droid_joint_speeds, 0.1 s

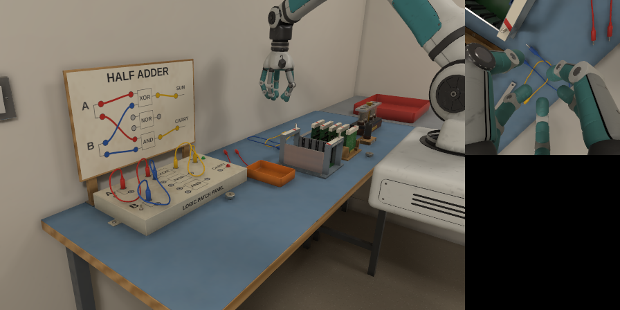R joints 26 39 73 0 68 -7, 639 -282 210, 0 0 -100, 95 -32 0, 53, tips 0 -47 146, 21 -7 147, 16 23 147, -17 23 147, -21 -7 146. Torso joints 714. Base. Camera 27 783 440, 56 -75 -35, -80 -61 1

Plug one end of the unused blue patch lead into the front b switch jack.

[-0.01, -0.01, 0.02, -0.01, -0.01, 0.01, 0.67, 0.000, 0.000, 0.000, 0.000, 0.000, 0.000, 0.000, 0.000, 0.000, 0.000, 0.000, 0.000, 0.000, 0.000, 0.000, 0.000, -0.003, -0.150, 0.00]
